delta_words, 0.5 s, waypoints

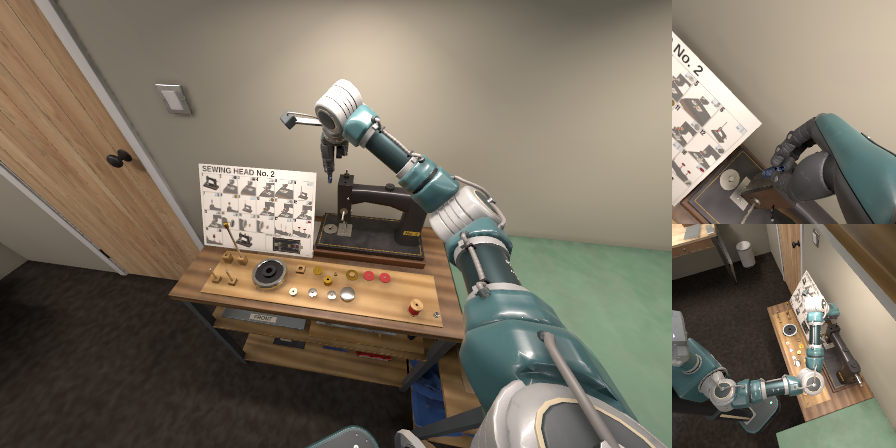R -19 332 570, 0 100 0, -8 0 100, 4, tips 15 36 125, 24 54 125, 7 58 126, -10 42 58, -22 41 53. Base. Head -21 44. Camera 654, 0 69 72, 100 0 0

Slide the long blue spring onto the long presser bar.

R right 50 up 34 away 34 ccw 11 close 4t500508497i499498499m499494497r500501499l500501498 B500500500
